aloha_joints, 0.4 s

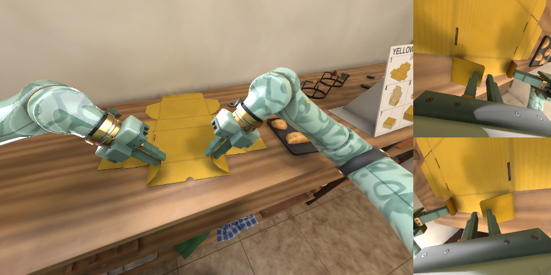R joints 77 36 -46 120 -126 109 39, 474 -67 65, -1 56 -83, 0 -83 -56, 20. L joints 108 51 -84 121 -95 73 49, 476 85 66, 0 -57 -82, 2 -82 57, 20. Torso joints 154. Base. Camera 236 -12 367, 70 -11 -70, -15 -99 0
[1.887, 0.884, -1.473, 2.113, -1.663, 1.271, 0.849, 0.18, 1.344, 0.631, -0.809, 2.102, -2.196, 1.894, 0.684, 0.18, 0.154, 0.000, 0.000, 0.000]

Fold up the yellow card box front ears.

[1.819, 0.823, -1.507, 2.105, -1.742, 1.192, 0.918, 0.18, 1.277, 0.587, -0.860, 2.092, -2.261, 1.820, 0.710, 0.18, 0.154, 0.000, 0.000, 0.000]
